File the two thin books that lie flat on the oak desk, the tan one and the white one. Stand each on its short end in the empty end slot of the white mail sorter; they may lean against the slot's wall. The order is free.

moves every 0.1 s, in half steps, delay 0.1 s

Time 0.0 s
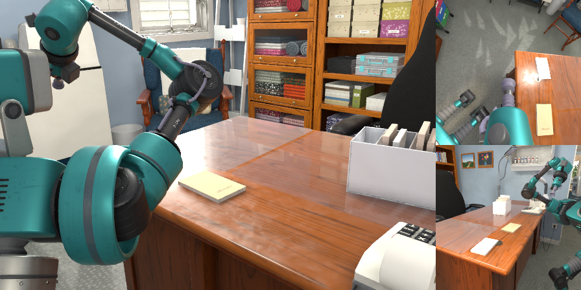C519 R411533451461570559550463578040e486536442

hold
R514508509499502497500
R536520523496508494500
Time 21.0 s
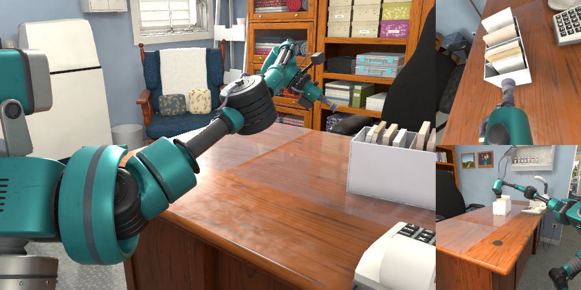C519 R570557473575557466449516416040e513542424

R492476510529496519500
R491478507524496515500
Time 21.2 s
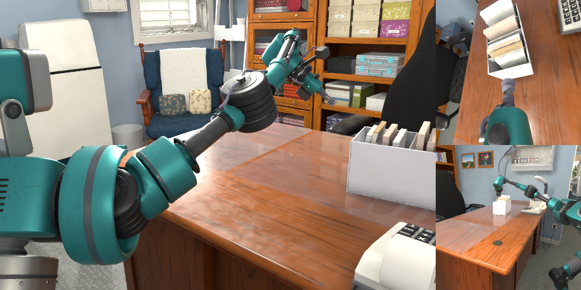C519 R569554474570566475449522417040e513540422

R494482506519496511500
R497486503514498509500
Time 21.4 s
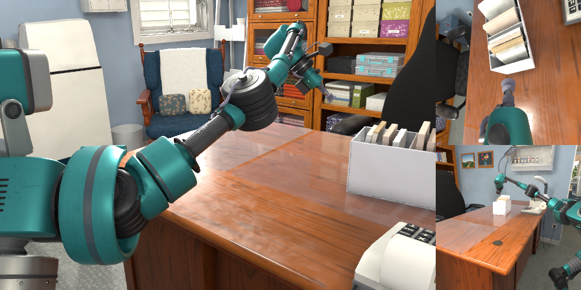C519 R568551475566573483449528419040e514538420

R497492501507498505500
R497496501
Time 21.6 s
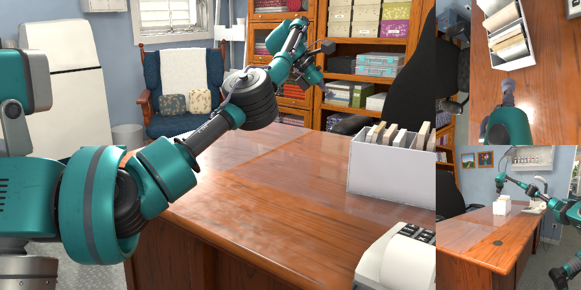C519 R568550475565575486449529419040e514538420

R500500500500500500500
hold
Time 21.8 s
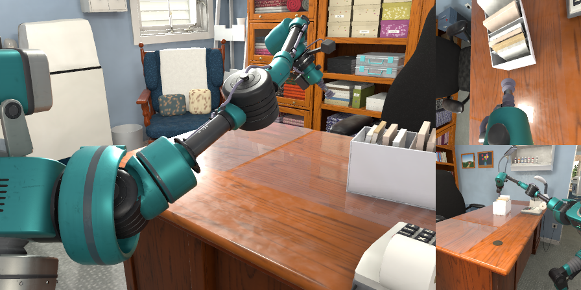C519 R568550475565575486449529419040e514538420

hold
hold
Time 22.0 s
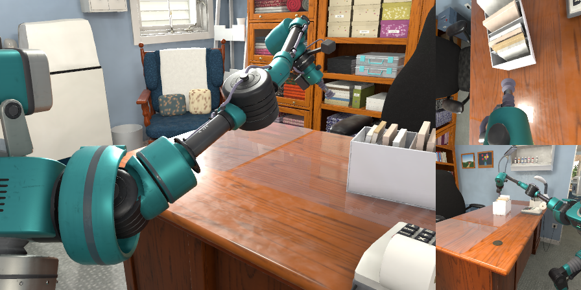C519 R568550475565575486449529419040e514538420

hold
hold
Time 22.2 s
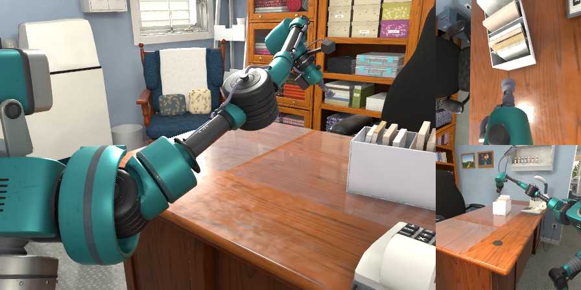C519 R568550475565575486449529419040e514538420

hold
hold
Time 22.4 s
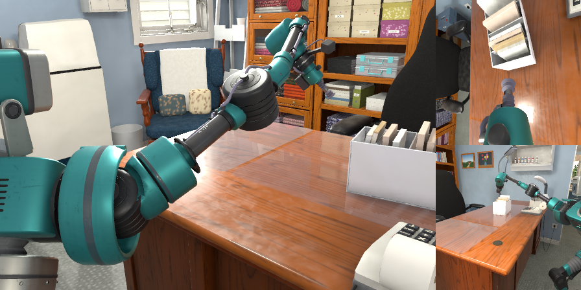C519 R568550475565575486449529419040e514538420

done
